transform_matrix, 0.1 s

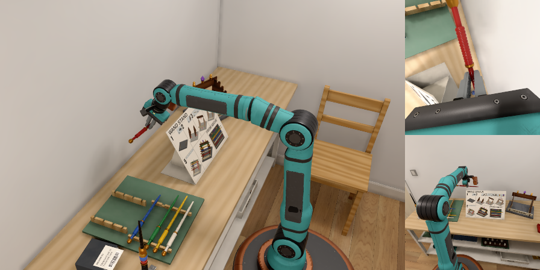R 777 7 1038, 44 -2 -90, 90 -5 44, 9. Camera -17 1121 2004, 34 -72 -60, -90 -44 2
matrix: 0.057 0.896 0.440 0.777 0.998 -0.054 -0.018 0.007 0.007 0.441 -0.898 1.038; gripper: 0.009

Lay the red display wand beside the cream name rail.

matrix: 0.091 0.889 0.448 0.788 0.996 -0.083 -0.039 -0.057 0.002 0.450 -0.893 1.053; gripper: 0.000
